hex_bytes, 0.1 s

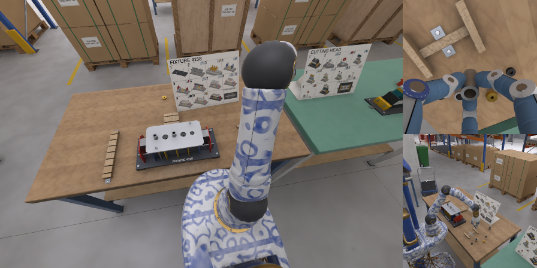R 303 580 500, 0 100 7, 73 -4 69, 13, tips 0 -14 146, 13 7 146, -13 7 146. Base. Camera 714, 0 83 55, 100 0 0

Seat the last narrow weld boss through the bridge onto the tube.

8876F27C37F3811808FF1800800800800800800800800800800800800
